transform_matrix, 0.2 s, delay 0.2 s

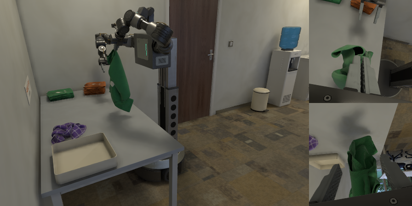R 416 -99 1089, 1 69 -72, -99 -8 -9, 66. L 424 182 1299, 5 -71 -70, -100 -2 -5, 3. Base. Camera 893 1627 1454, -44 -82 -36, -88 48 -2
right matrix: 0.118 -0.993 0.014 0.416 -0.715 -0.075 0.695 -0.099 -0.689 -0.092 -0.719 1.089; gripper: 0.066
left matrix: -0.018 -0.999 0.046 0.424 -0.706 -0.020 -0.708 0.182 0.708 -0.046 -0.705 1.299; gripper: 0.003
base: 0.000 0.000 0.000

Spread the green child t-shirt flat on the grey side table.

right matrix: 0.040 -0.999 0.001 0.394 -0.496 -0.019 0.868 -0.078 -0.868 -0.035 -0.496 1.093
left matrix: -0.018 -0.999 0.047 0.424 -0.706 -0.021 -0.708 0.182 0.708 -0.046 -0.705 1.299; gripper: 0.000
